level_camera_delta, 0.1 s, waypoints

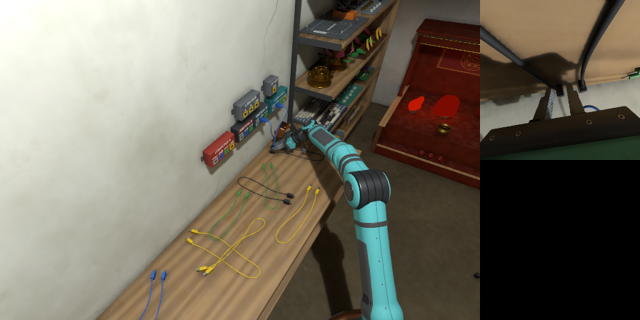R 135 1021 1188, -77 60 21, -26 0 -96, 26. Camera 1037, -4 68 73, 100 6 0

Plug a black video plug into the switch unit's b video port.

R500500500500500500474
